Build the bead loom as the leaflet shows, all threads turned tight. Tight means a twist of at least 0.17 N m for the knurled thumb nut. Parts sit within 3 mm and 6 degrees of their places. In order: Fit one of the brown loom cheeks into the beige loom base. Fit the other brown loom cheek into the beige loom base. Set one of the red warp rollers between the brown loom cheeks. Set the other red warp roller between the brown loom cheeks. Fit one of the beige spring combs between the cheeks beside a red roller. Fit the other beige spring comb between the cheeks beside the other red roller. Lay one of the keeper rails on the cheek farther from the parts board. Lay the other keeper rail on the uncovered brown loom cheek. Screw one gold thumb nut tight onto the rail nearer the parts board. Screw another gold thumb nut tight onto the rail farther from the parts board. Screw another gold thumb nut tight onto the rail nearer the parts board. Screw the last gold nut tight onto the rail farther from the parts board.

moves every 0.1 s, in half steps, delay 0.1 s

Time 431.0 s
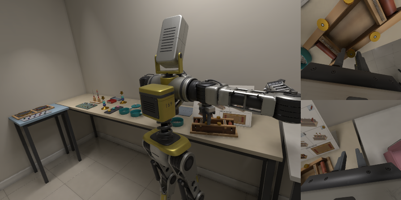C518 R661596455545570555578500437029e600554362 L579628487500600500539500408033e547553549

L500500500500380500500
L500500500502380500500
L500500500500380500500
L500500498500380500500
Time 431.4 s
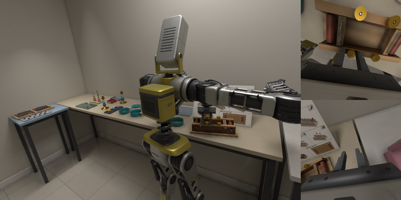C518 R661596455545570555578500437029e600554362 L579628487500600501599500484033e547555549

L500500500500380500500e500504500
L500500500500380500500
L500500500500380500500
L500500500500380500500e500502500
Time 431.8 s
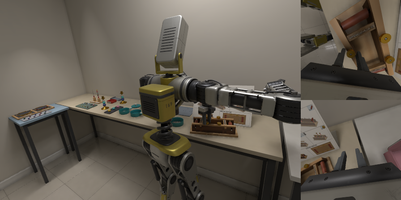C518 R661596455545570555578500437029e600554362 L579628487500600500574500567033e547557549

L500500500500380500500
L500500500500380500500
L500500500500380500500
L500500500500382500500
